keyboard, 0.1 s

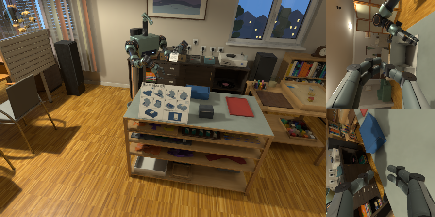R 20 722 1714, 63 72 29, -44 64 -63, 30, tips 0 -24 145, 12 23 147, -12 23 146. L 134 534 1832, -43 13 -89, 2 99 14, 0, tips 0 7 144, 12 -6 146, -12 -6 147. Base. Camera 1754, 2 54 84, 100 -3 0

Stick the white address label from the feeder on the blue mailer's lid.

B 19 17 0.0
